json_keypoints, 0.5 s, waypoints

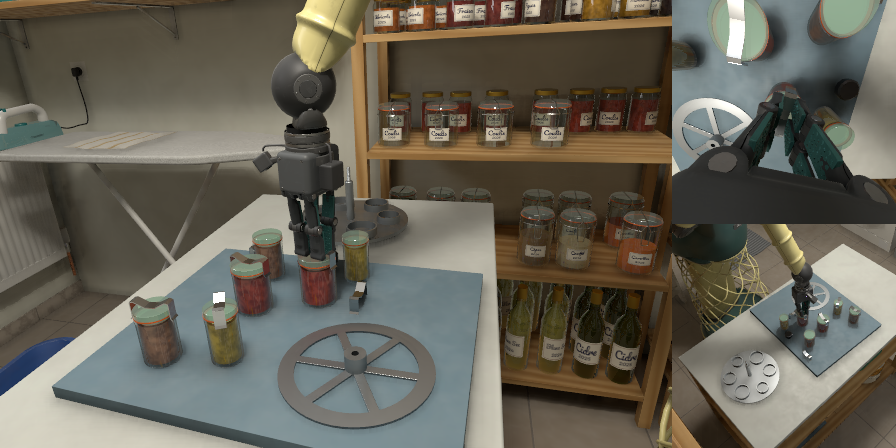R 699 -177 116, 1 0 -100, -51 -86 0, 13. Base. Camera 614 481 410, 7 -93 -37, -100 -6 -6
{"arm": {"points": [698.2, -177.1, 235.9, 708.0, -162.9, 115.9, 690.9, -191.6, 115.8]}, "base": [0.0, 0.0, 0.000]}

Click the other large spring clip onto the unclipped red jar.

{"arm": {"points": [698.7, -177.0, 251.9, 704.6, -168.5, 131.9, 694.2, -186.0, 131.9]}, "base": [0.7, 0.0, 0.001]}
